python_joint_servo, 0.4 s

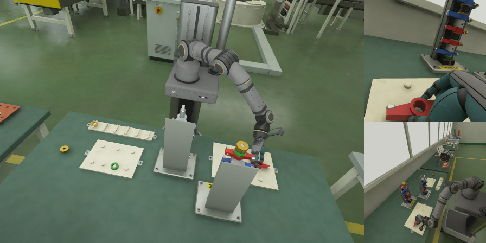R joints -40 73 28 71 76 -64 -12, 484 412 25, 43 33 -84, 76 -64 14, 15, tips 13 19 104, 14 57 105, 5 37 57. Torso joints 535. Base. Camera 1080 92 721, -75 -6 -66, -17 98 10
arm.servo_j([-0.696, 1.280, 0.486, 1.235, 1.334, -1.110, -0.205])
arm.gripper.move(0.015)
arm.move_thumb(0.013, 0.019, 0.104)
arm.move_index(0.014, 0.057, 0.105)
arm.move_middle(0.005, 0.037, 0.057)
torso.move(0.535)
base.move(0.000, 0.000, 0.000)

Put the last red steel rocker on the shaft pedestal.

arm.servo_j([-0.520, 0.950, 0.510, 1.614, 1.344, -1.066, -0.177])
arm.gripper.move(0.001)
arm.move_thumb(0.015, 0.027, 0.102)
arm.move_index(0.014, 0.049, 0.103)
arm.move_middle(0.005, 0.037, 0.054)
